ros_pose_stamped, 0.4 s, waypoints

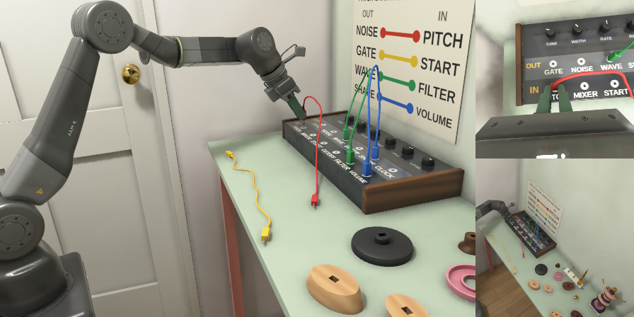R 793 39 96, 49 -12 -86, -24 -97 0, 12. Base. Camera 199 -816 401, 39 84 -38, 89 -45 -8
pose: {position: {x: 0.7934, y: 0.0394, z: 0.0961}, orientation: {x: 0.958, y: -0.117, z: 0.260, w: 0.032}}
gripper: {position: 0.0117}
base: {forward: 0.0000, left: 0.0000, turn_left: 0.000}

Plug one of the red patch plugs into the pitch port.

pose: {position: {x: 0.7934, y: 0.0394, z: 0.0801}, orientation: {x: 0.958, y: -0.116, z: 0.260, w: 0.032}}
gripper: {position: 0.0000}
base: {forward: 0.0000, left: -0.0003, turn_left: 0.000}
